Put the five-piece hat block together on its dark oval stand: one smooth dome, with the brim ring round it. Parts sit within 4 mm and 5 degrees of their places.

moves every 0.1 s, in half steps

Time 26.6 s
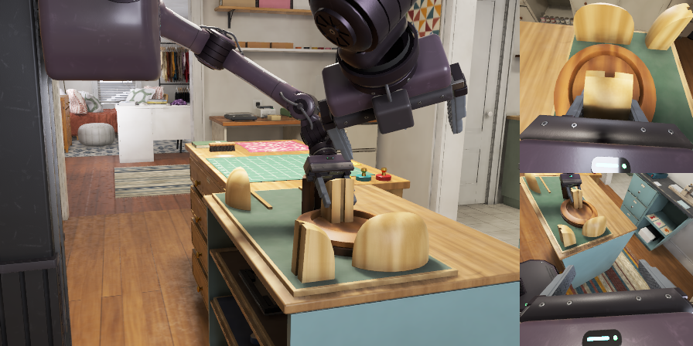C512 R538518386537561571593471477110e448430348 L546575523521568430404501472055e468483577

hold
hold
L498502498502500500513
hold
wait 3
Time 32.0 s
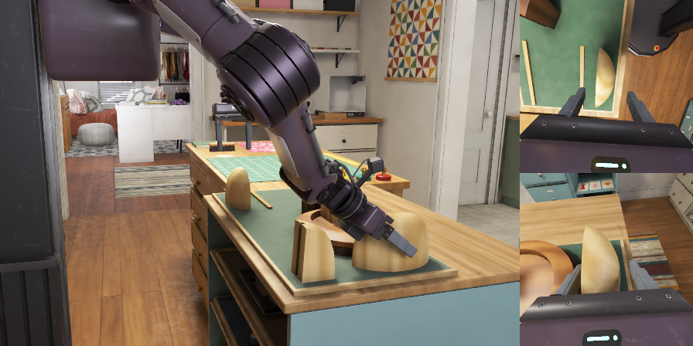C512 R567581471575563522529500404071e501502381 L480553585504599489404500471071e410459600

hold
R500500496500500500460
R498500496500500500460
R498500496500500500460
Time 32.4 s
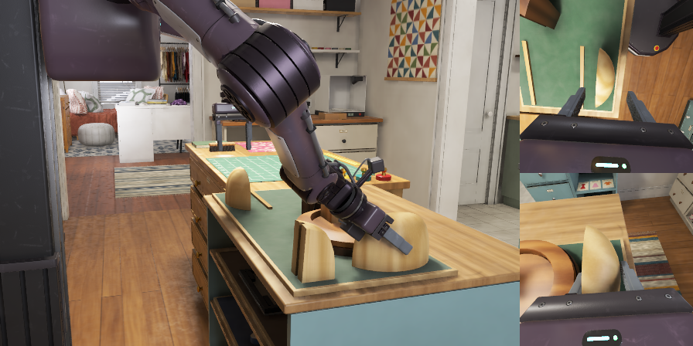C512 R566581471574563522529500404048e501502381 L480553585504599489404500471071e410459600

R500500498500500500490
R500500498500500500490
R500500498502500500490
hold
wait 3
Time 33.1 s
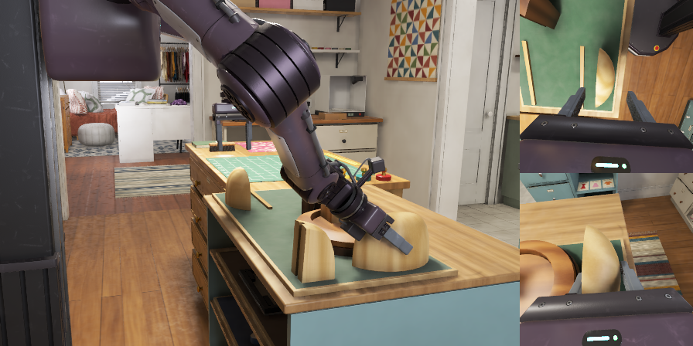C512 R567581471574563523529500404048e501502381 L480553585504599489404500471071e410459600

R498482498
R498462502500496500500
R500452516500484500500
R500450530500472498500
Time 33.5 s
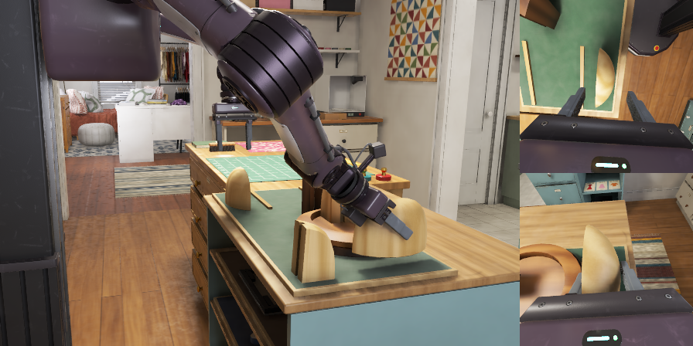C512 R567573474572563529537500407048e501499378 L480553585504599489404500471071e410459600

R500454538500466498500
R498464540500464500500
R498468540502462500500
R498470538502462500500
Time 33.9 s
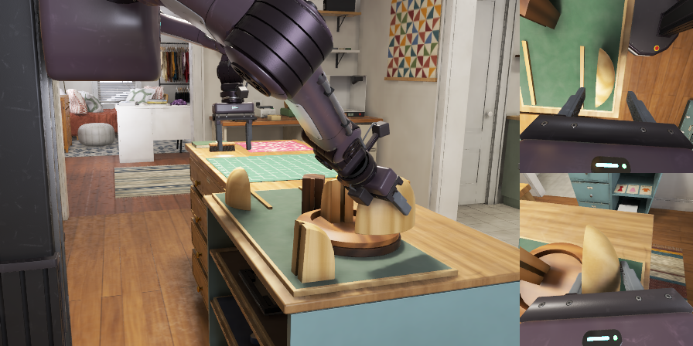C512 R566565484561563548561500421048e503494376 L480553585504599489404500471071e410459600

R496474538500464500500
R496474538500464500500
R496472538502464500500
R496472538502464500500
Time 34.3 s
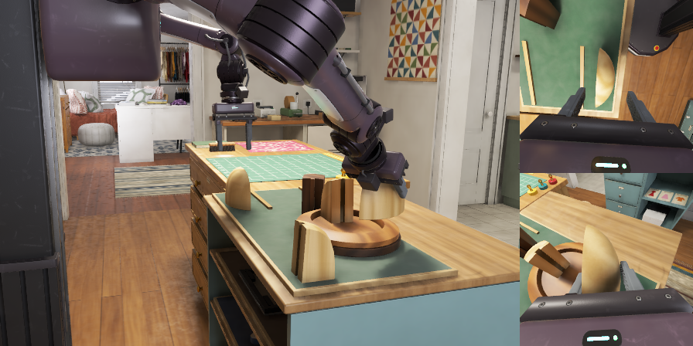C512 R566559491548563561578500438048e507491377 L480553585504599489404500471071e410459600

R494474536500464500500
R494474536500464500500
R496472536500464500500
R494472536500464500500
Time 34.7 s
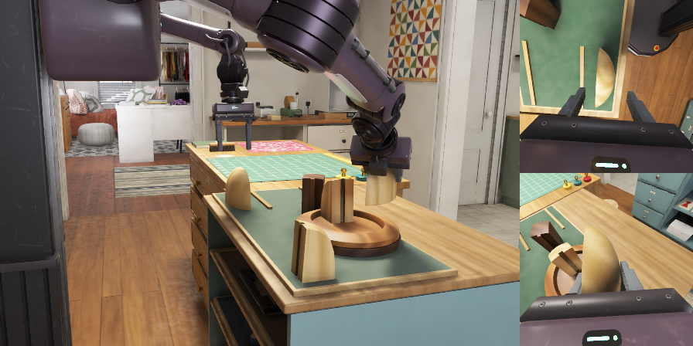C512 R565553501527563573594500465048e511488382 L480553585504599489404500471071e410459600

R494472534500464500500
R494474534502464500500
R494474534502464500500
R494476534500464500500
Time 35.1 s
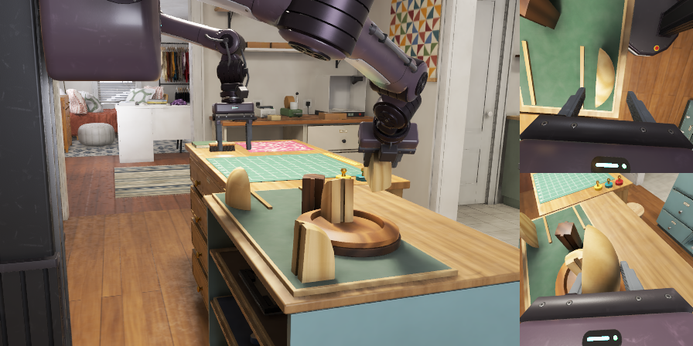C512 R564547510505563578600501493048e517484390 L480553585504599489404500471071e410459600

R494480532500466500500
R494486532500466500500
R494500532500464500500
R494518530502466498500
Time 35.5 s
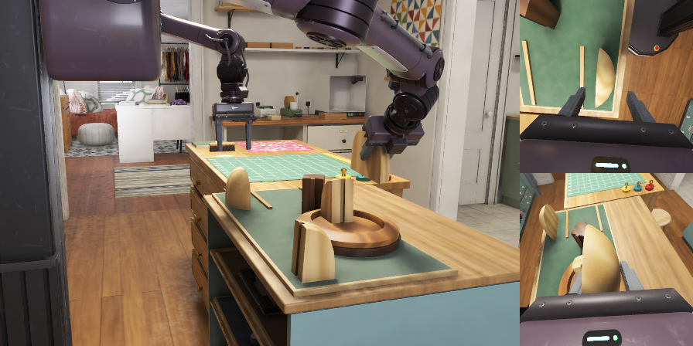C512 R563545517486563576599501517048e523479405 L480553585504599489404500471071e410459600

R496554518502478498500
R496584506500490500500
R496588498
R498574496
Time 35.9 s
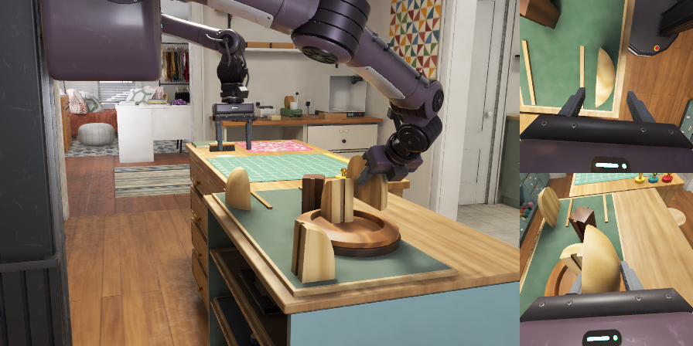C512 R562563520478563575596501528048e523484418 L480553585504599489404500471071e410459600

R498554494
R496534496
R496518496
hold
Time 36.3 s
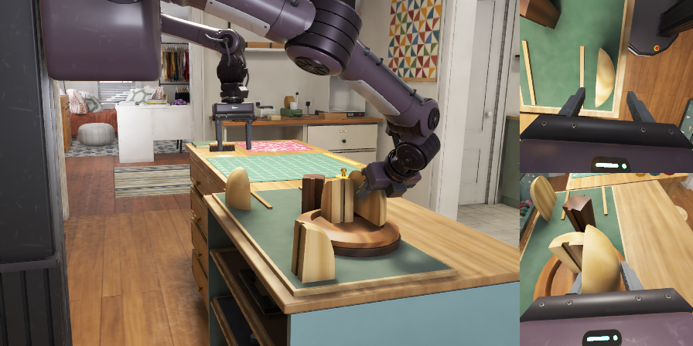C512 R562569520479563575596500527048e521488423 L480553585504599489404500471071e410459600

hold
hold
R492500494500500498500
R488502492
R490508492
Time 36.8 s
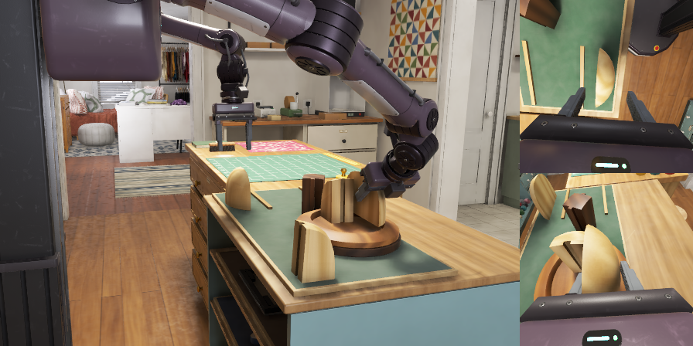C512 R561570519479563575596499527048e521488421 L480553585504599489404500471071e410459600

R494512496500500500500
R496516498
R496516498
R498514496
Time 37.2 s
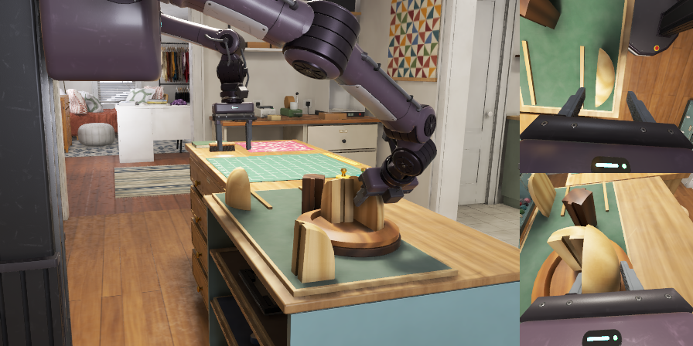C512 R561573519479563574596500527048e520489424 L480553585504599489404500471071e410459600

R498512496500500498513
R498506496
R498502496500500500500
hold
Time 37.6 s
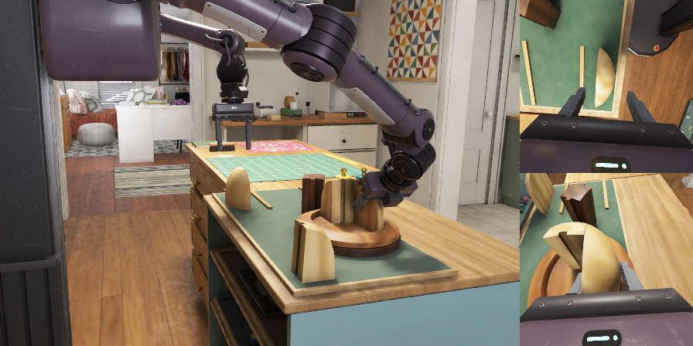C512 R561574519479564574596499528048e520490425 L480553585504599489404500471071e410459600

hold
hold
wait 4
R496500496
hold
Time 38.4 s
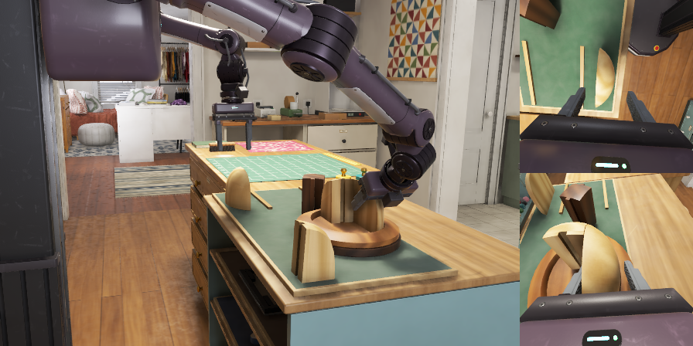C512 R561575519479564574596499528061e520490425 L480553585504599489404500471071e410459600

R496500496
hold
hold
R496480494
R494456492500500500503
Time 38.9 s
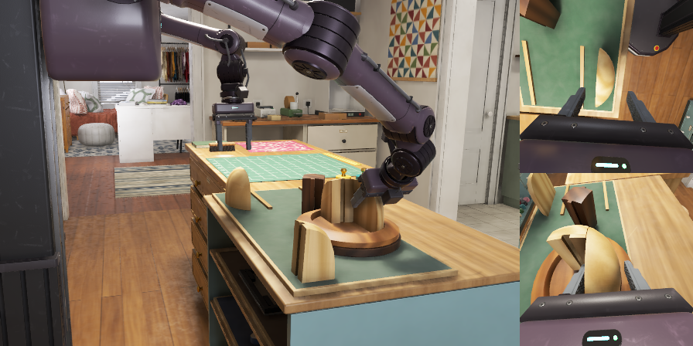C512 R561573519479564574596499528061e520489423 L480553585504599489404500471071e410459600

R490430484
R482416472500500500507
R470418450
R458434432500498500506
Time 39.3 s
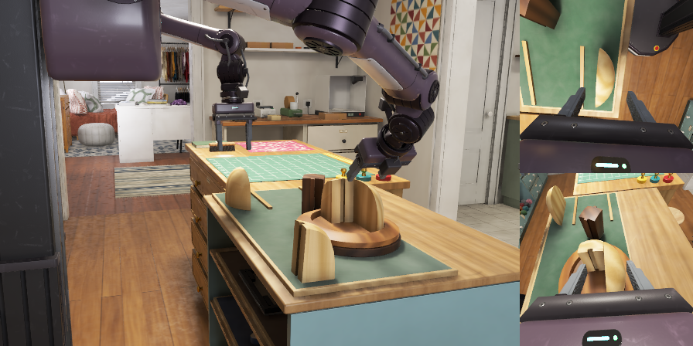C512 R556554512480564574596499527073e522482405 L480553585504599488404500471071e410459600

R450462418
R446486410498498502506
R444508408
R444520410498498500506
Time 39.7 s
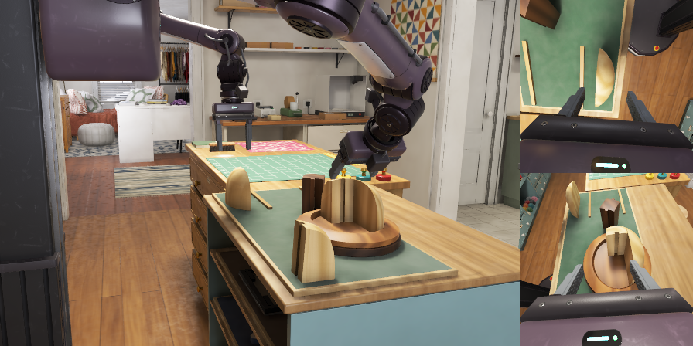C512 R544552493479565573596499528085e516478384 L480553585504599489404500471071e410459600

R444528408
R444528410500498502506
R444528410500500502500
R446528412498500500505
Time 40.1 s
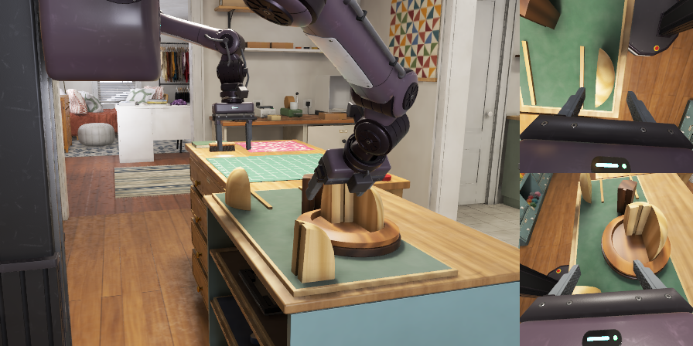C512 R532557473479566572596499528097e506476368 L480553585504599489404500471071e410459600

R450526420498498500500
R458522432
R470516450
R482512466
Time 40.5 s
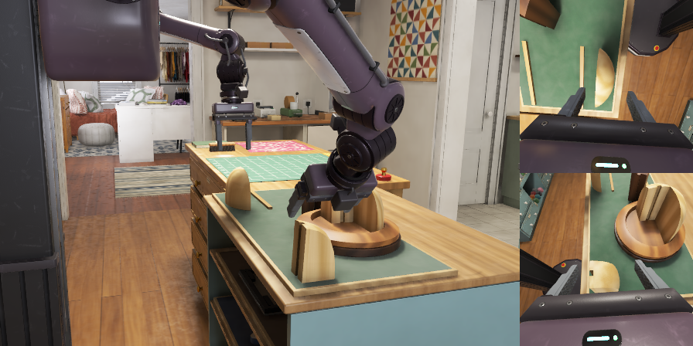C512 R524561460479567572596500529097e497473359 L480553585504599489404500471071e410459600

R492508482
hold
hold
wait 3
R502502498
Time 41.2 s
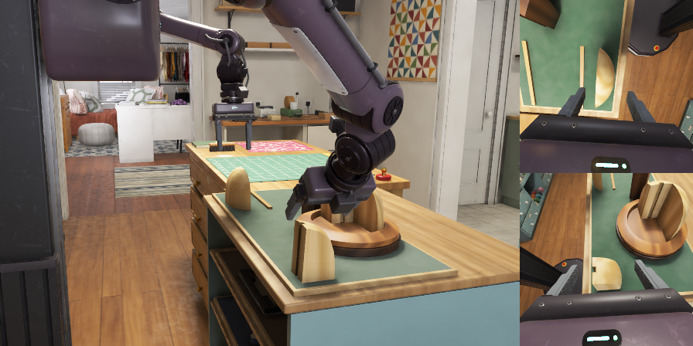C512 R524561459479567572596500529097e496473358 L480553585504599489404500471071e410459600

hold
R500502498
hold
hold
R498520500
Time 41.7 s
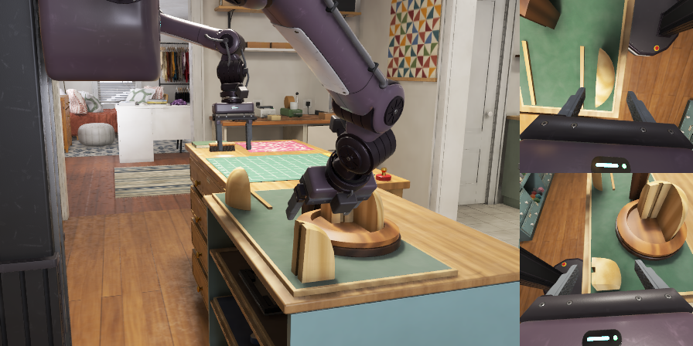C512 R524561459479567572596500529097e496473359 L480553585504599489404500471071e410459600

R496540504
R496560508
R496570512
R496572512
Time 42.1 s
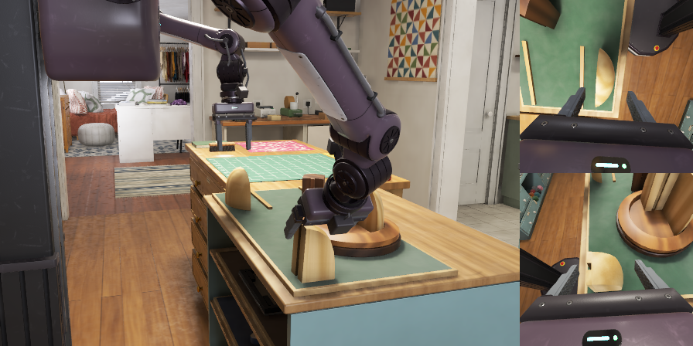C512 R524573461478566572596500529097e499479363 L480553585504599489404500471071e410459600

R496566510498500498483
R496550506
R496534504
R498518500
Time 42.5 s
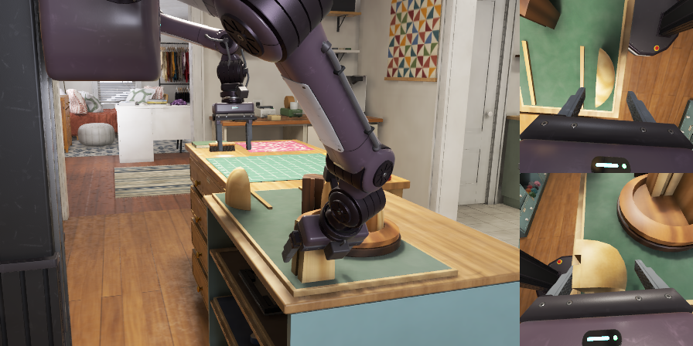C512 R523584464479567571596500529097e502485368 L480553585504599489404500471071e410459600

hold
hold
R498502498500500500460
R498502498502500500460
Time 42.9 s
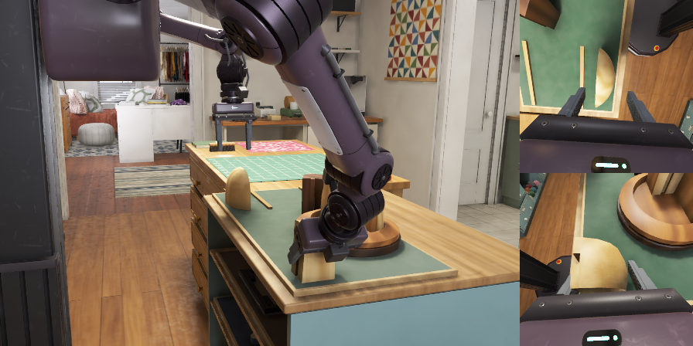C512 R523584464479567571596499529068e502485368 L480553585504599489404500471071e410459600

R500502498502500500460
R500502498500500500490
R500502498500500500490
R500502498500500500490
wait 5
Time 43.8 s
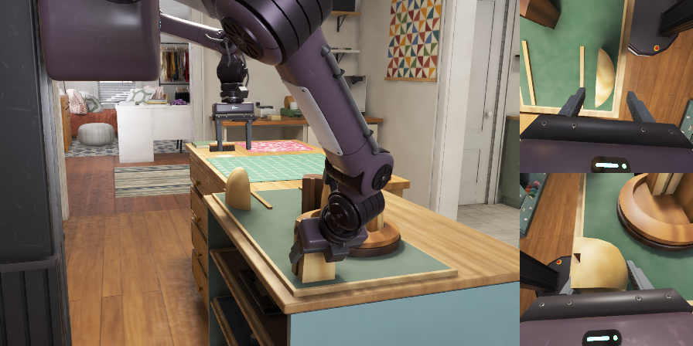C512 R523584464479567571596499529068e502485368 L480553585504599489404500471071e410459600

R500482498
R502460500500504500500
R512452512500516500500
R520454526502530500500
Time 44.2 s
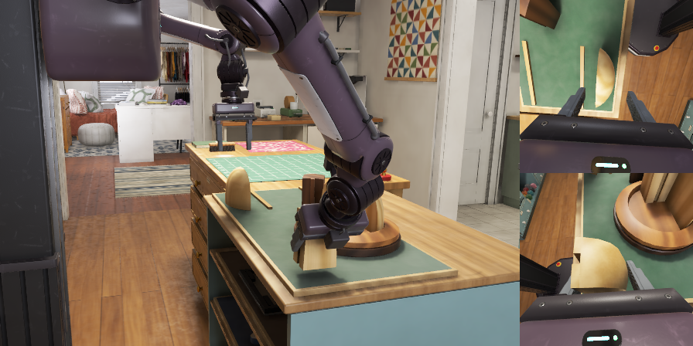C512 R524577465483567572597499524068e500482365 L480553585504599489404500471071e410459600

R524466530502536500500
R528478532502538500500
R528486532502538500500
R528490532500538500500
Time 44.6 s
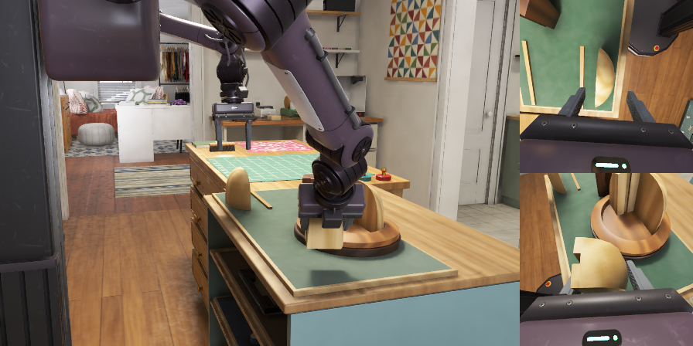C512 R530571473504567574600500495068e498482363 L480553585504599489404500471071e410459600

R526492530500536500500e516520524
R526492530500536500500e520520528
R526494530502538500500
R524498528502538500500
